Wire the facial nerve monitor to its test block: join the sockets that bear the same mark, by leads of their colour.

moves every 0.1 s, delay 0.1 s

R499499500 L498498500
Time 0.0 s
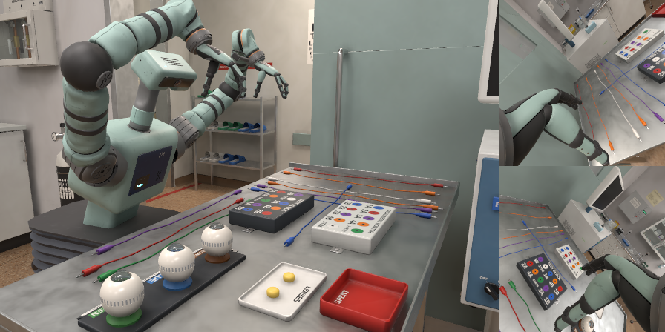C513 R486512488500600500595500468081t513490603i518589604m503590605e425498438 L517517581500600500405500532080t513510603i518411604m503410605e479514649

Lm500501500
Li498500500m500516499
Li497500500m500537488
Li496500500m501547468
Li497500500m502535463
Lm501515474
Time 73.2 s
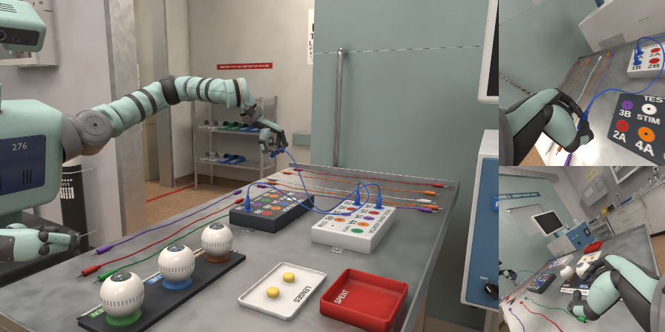C513 R433561389533521592594505465011t515523591i515555591m505537562e326557336 L519555517510598480409501458001t515470590i515450591m505462552e435509565

L504489482484508494500
L505491481483508494500
L505494480483508494500
L505496479483508495500
L506498479483508495500
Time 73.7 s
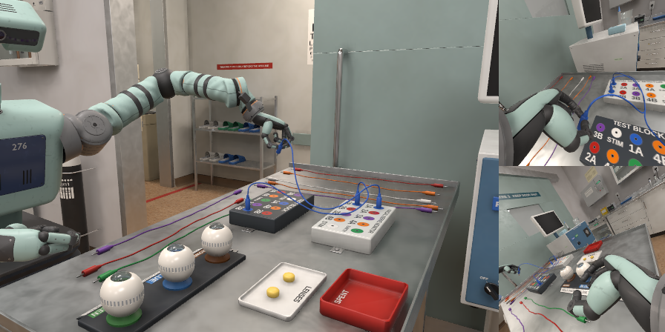C513 R433561389533521592594505465011t515523591i515555591m505537562e326557336 L522550504514585450404500473001t515470590i515450591m505462552e434507565

L506501479483508496500
L505505479483508497500
L505509480482508497500
L505516481482508497500
L505521483483508498500
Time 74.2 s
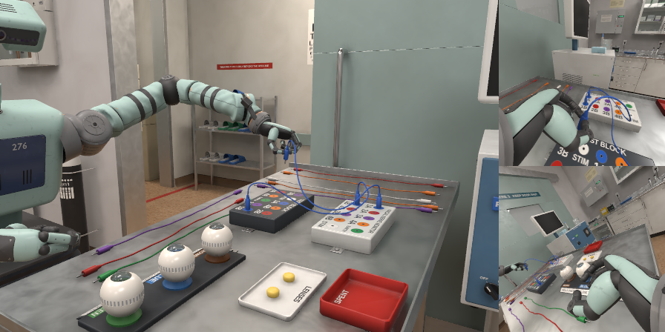C513 R433561389533521592594505465011t515523591i515555591m505537562e326557336 L525553492509564423401500488001t515470590i515450591m505462552e439515565

L503526487486507498500
L502529492489505498500t501486492i503514491
L501524498493503499500t500490495i502510494e506544504
L499516501496501499500t500492496i502509495e501535504
L498508502498500500500e501518501
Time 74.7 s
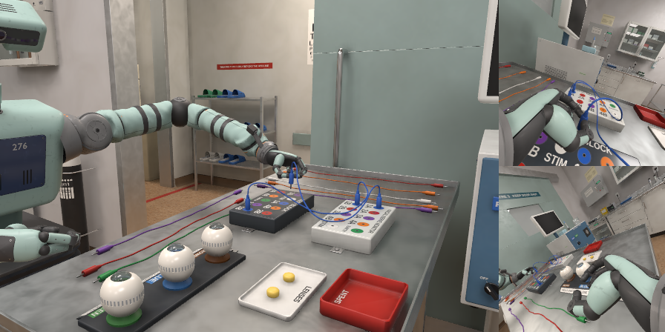C513 R433561390533521592594505465011t515523591i515555591m505537562e325557336 L527568486502546411400500498001t515470590i515451591m505462552e443534566

hold
hold
hold
L498498500
hold
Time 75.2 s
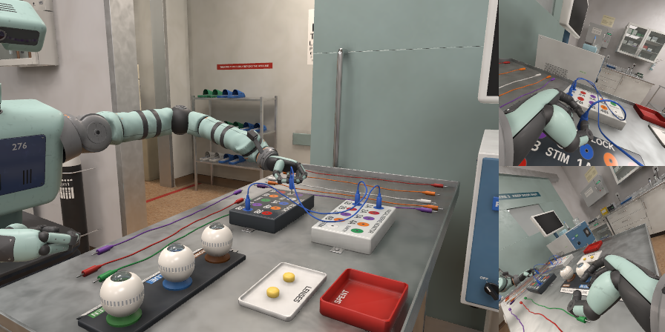C513 R433561389533521592594505465011t515523591i515555591m505537562e326557336 L527568486502545411400500498001t514470590i516451592m505462552e443535566

L497498499
L494500497499500499500
L491502494
L489503492498500499500
L490504493
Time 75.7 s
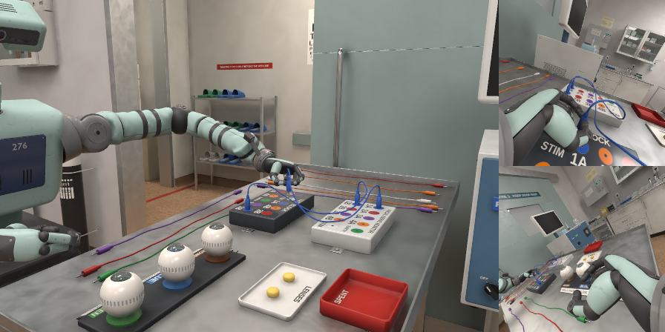C513 R433561389533521592594505465011t515523591i515555591m505537562e326557336 L524570483502543410400501498001t514470590i516451592m505462552e443535567

L492506495
L495505497499501500500
L497505499
L498505500
L499504501
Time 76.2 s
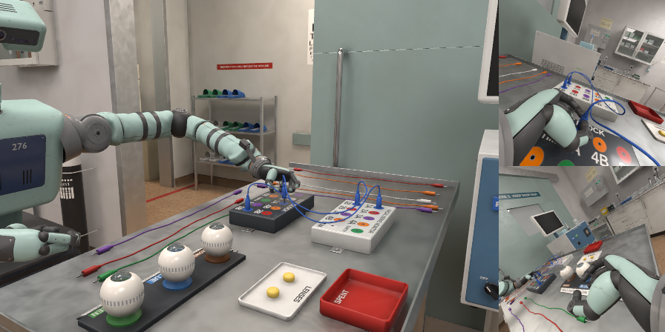C513 R433561390533521592594505465011t515523591i515555591m505537562e326557336 L522573482501542409400501499001t514470590i516451591m505462552e443538567

L499503501t502491495i501510494
Lt502489494i502511493
L499501500t502487493i503513492
Lt501485492i501514490
Lt501490495i498511493
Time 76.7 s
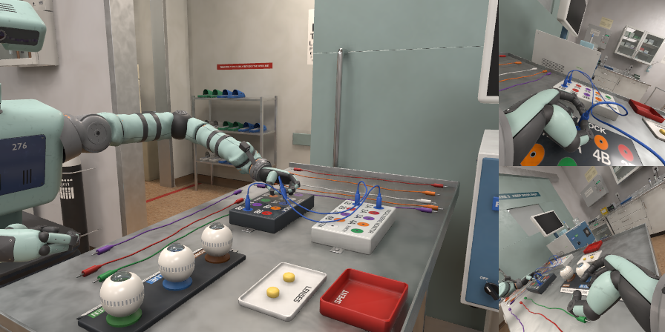C513 R433561389533521592594505465011t515523591i515555591m505537562e326557336 L522574482502542409400501499001t515470590i516450591m505462552e443539567

Lt502487494i502513492
L499501501t503482490i504517488
L499502501t503480487i504519485
Lt503478485i505521483
L498501501t503476483i505523481
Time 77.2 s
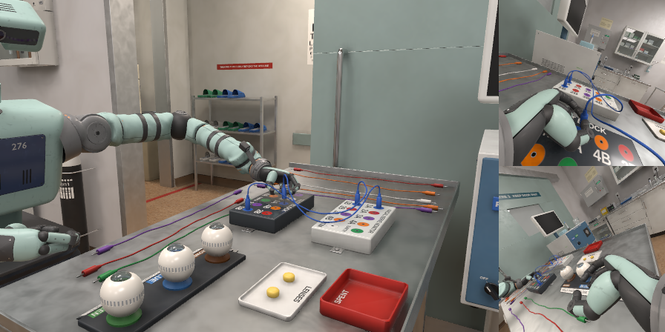C513 R432561390533521592594505465011t515523591i515555591m505537562e326557336 L522574482502542409400501499001t516470590i516450591m505462552e443540567

hold
Li505522482
Lt502478485i505521484
Lt502477483i505521483
L499498501t501478484
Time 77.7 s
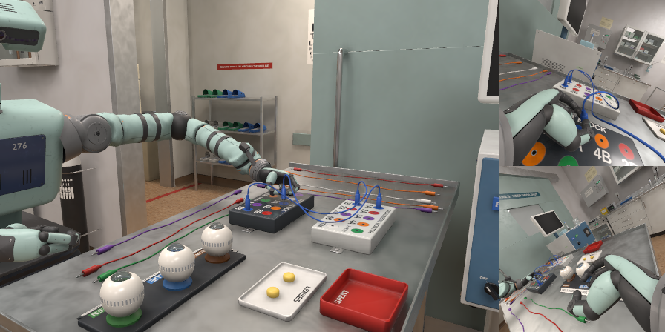C513 R433561389533521592594505465011t515523591i515555591m505537562e326557336 L522575482501542409400501499001t517470591i515451591m505462552e443540567

L499496501t501480486i505519486
L499495500504500500500t500483489i504516489
L500496500510500499500t500487492i503513492m500500499
L501496502513500499500t499490494i502510494
L500497505509499500500t499489493i502512493
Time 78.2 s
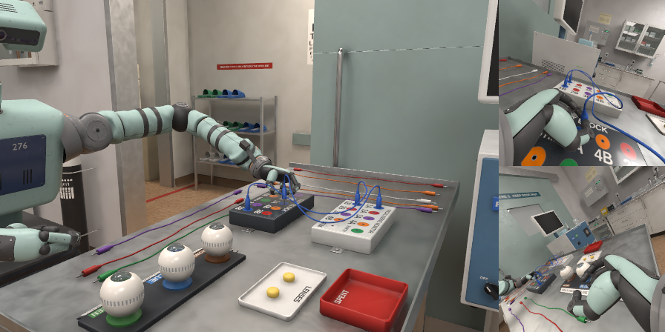C513 R433561389533521592594505465011t515523591i515555591m505537562e326557336 L523574482502553415400502499001t516470591i515451591m505462552e445529564

L499501505t500487492i503513491m500500501
L499503502t500490495i501511494
Lt501492497i498509495
Lt501491495i499510493
Lt501492496i497509494
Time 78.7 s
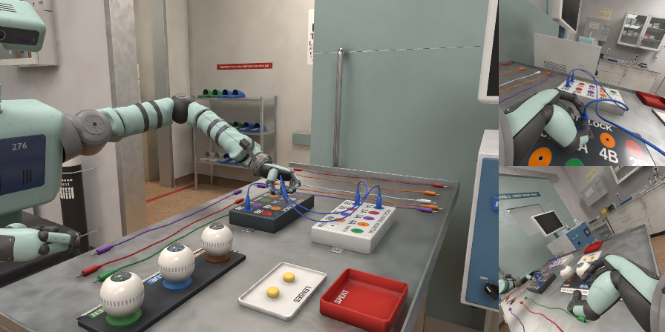C513 R433561390533521592594505465011t515523591i515555591m505537562e326557336 L523575483503555417400502498001t514470590i518451591m505462552e445526563

Lt502489495i500511493
Lt502487493i501513491
L499502501t502485492i501514490
L499502501t502489495i499511493
hold
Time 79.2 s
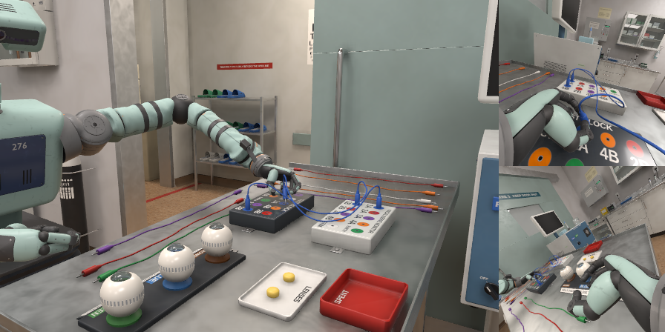C513 R433561389533521592594505465011t515523591i515555591m505537562e326557336 L523576483502555417400502498001t515470591i516451591m505462552e445527563

Lt502489494i502511494
Lt501492495i502508495
hold
Lt501492496
L499497501
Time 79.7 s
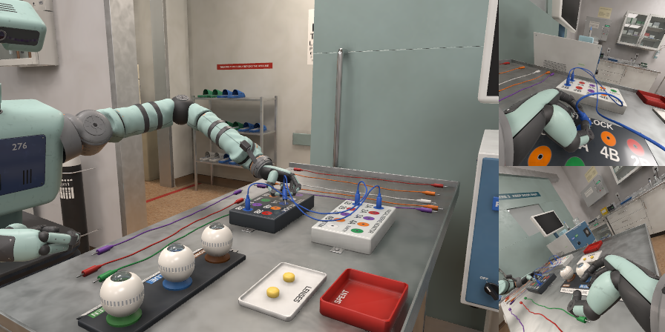C513 R433561389533521592594505465011t515523591i515555591m505537562e326557336 L523576483502555417400502498001t515470590i516451591m505462552e445527563

L499495501
L499493500
L498492500
L498494501
hold
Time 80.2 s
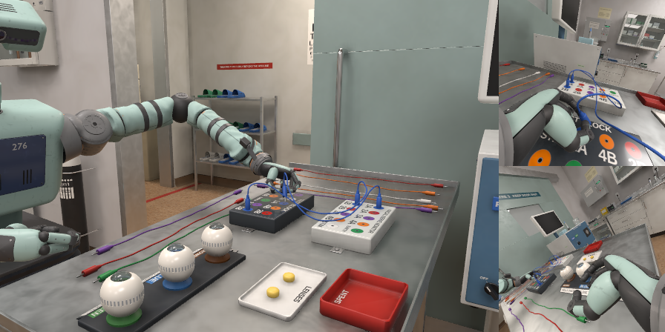C513 R433561389533521592594505465011t515523591i515555591m505537562e326557336 L523574483502555417400502498001t515470590i516451591m505462552e445525563

hold
L499498500501501500500
L499498498504501500500
L499497499507500500500
L498495501511500500500t501490495i501509495
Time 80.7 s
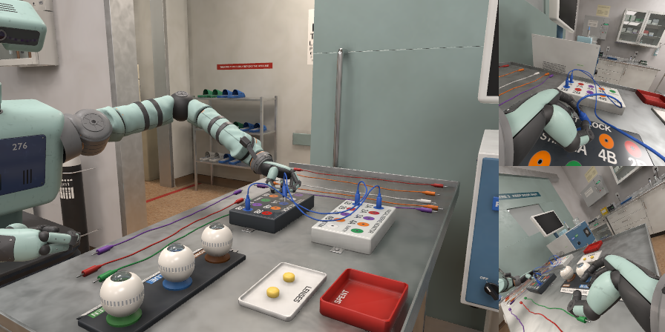C513 R433561390533521592594505465011t515523591i515555591m505537562e326557336 L523574483501560420400502499001t515470590i516451591m505462552e446522562

L498496501515500500500t501491496i501508496
L499496501518499500500
L499496500519499500500
L499495499519500500500
L498496499518500501500i500508495
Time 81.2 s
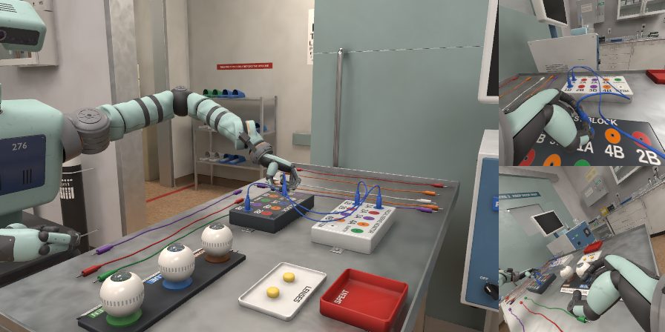C513 R433561389533521592594505465011t515523591i515555591m505537562e326557336 L523573484502584446400502499001t515470590i517451591m505462552e447520560

L498497499516500501500
L499498499513500500500e508500491
L499499499509500500500
L498498500507500500500
hold
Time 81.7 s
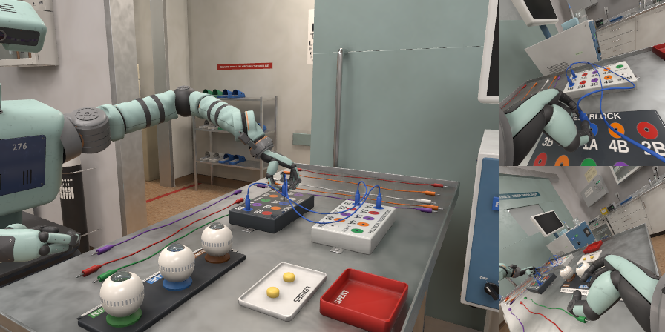C513 R433561389533521592594505465011t515523591i515555591m505537562e326557336 L523573484501593463400501499001t515470591i515451591m505462552e450520556

L499498500
L499499500
hold
hold
L500500500501500502500
L500501499502500504500
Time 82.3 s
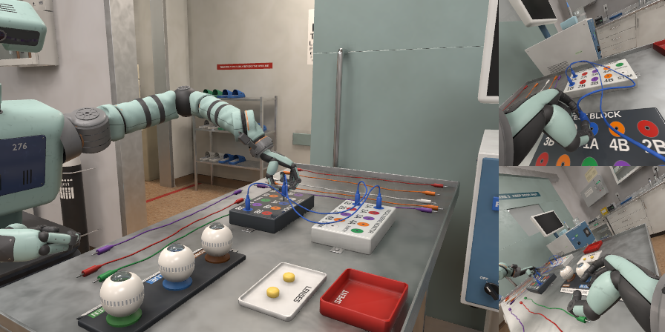C513 R433561389533521592594505465011t515523591i515555591m505537562e326557336 L523574484500593464400500499001t515470591i515451591m505462552e450520556

L499503499
L499504500500500501500
L499504500
L499503500
Lt501490495i502509495
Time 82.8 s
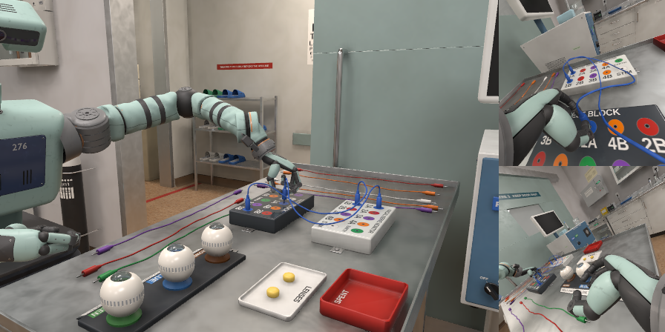C513 R433561389533521592594505465011t515523591i515555591m505537562e326557336 L523576484498594465400497500001t515470591i515451591m505462552e451521555

L499502500t501488494i502510495
Lt501487492i502512493
Lt502485491i503514492
Lt502482489i502517489
L498501500t503477484i503521483
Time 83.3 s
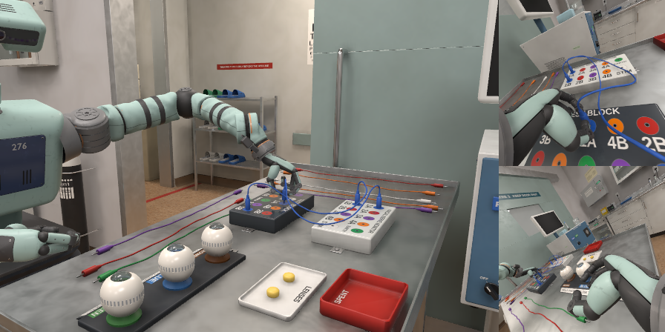C513 R433561389533521592594505465011t515523591i515555591m505537562e326557336 L523576484498594465400498500001t515470590i516451591m505462552e452521555

L497502500t504476483i505522483
L497503500
Lt503476482
hold
L498500500
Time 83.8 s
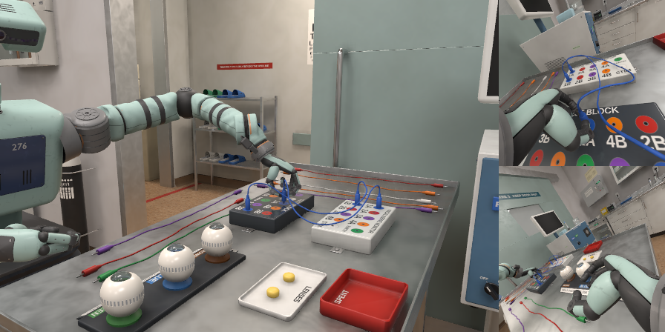C513 R433561389533521592594505465011t515523591i515555591m505537562e326557336 L522577484498594465400498499001t516470591i515451591m505462552e451521555

hold
L497501500
L497503499
L497505499
L497506500
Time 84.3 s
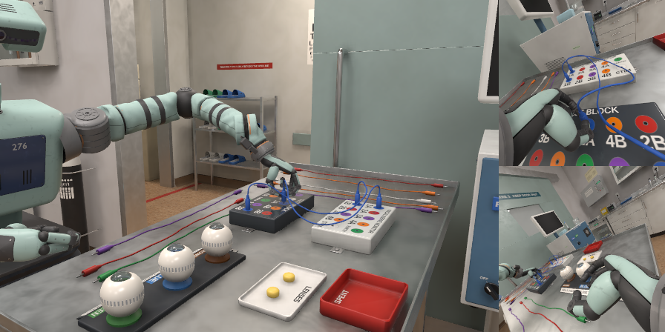C513 R432561389533521592594505465011t515523591i515555591m505537562e326557336 L522577484498594465400498499001t516470591i515450591m505462552e451521555

L497508499
L498509499
L498510499
L498512499
hold
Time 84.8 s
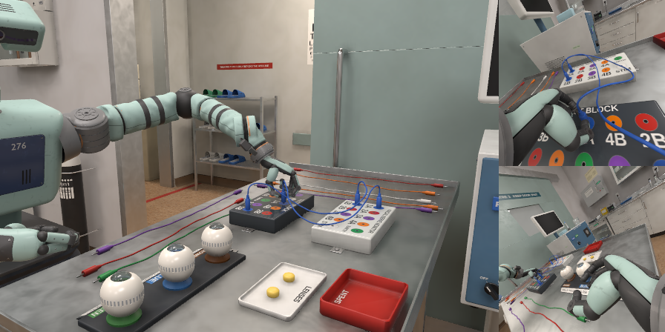C513 R432561390533521592594505465011t515523591i515555591m505537562e326557336 L522579484498594465400498499000t515469590i515450591m505462552e452522555

hold
hold
L497505498
L497506498
L497507498
L498508498
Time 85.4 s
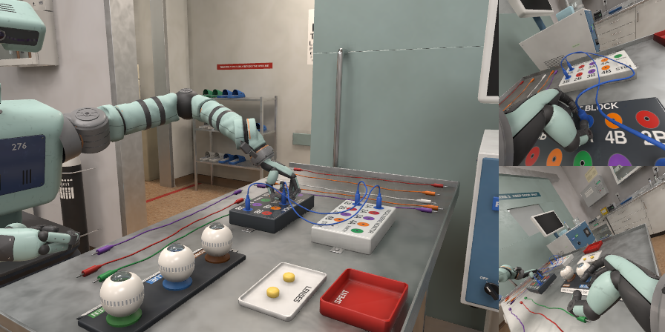C513 R432561390533521592594505465011t515523591i515555591m505537562e326557336 L522580484499594465400498499000t515469590i515450591m505462553e452522555

hold
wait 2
L498504498t502487493i503513493
L497502498t500499500i500501500
L497501498t500501500i500499500
Lt500502500i500499500
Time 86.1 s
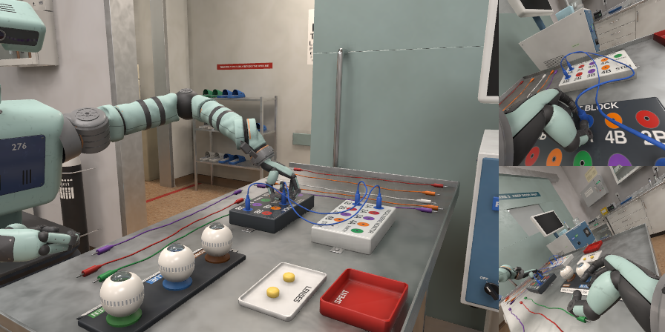C513 R433562389533521592594505465011t515523591i515555591m505537562e326557336 L522580484498594465400498499001t514469590i515450591m505462552e452522555

L498496503t501503500i500498500
L498490509498500500500t501503500i500497500
L498482515497500500500t500503500
L498474519496500500500t500504500m500501504
L499466521498498500500t499504500i499498500m500502506
